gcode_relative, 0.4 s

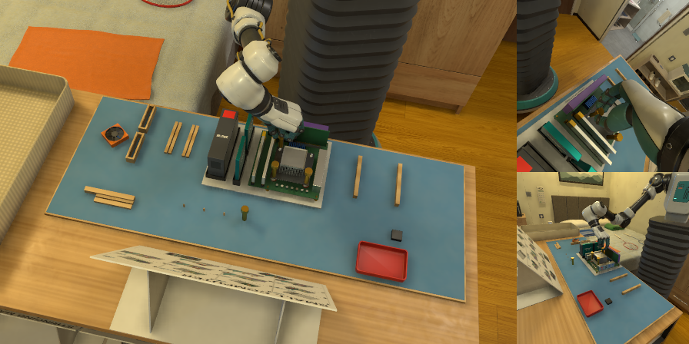R 456 -290 110, -1 1 -100, 5 100 1, 11, tips 15 34 125, 24 60 125, 6 59 125, -10 42 57, -22 41 52. Base. Camera 1211 -505 1113, -54 12 -83, 15 99 5

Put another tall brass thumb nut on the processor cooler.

G91 G1 X2.1 Y0.9 Z-7.6 A-2.4 B2.0 C0.0 S0.0
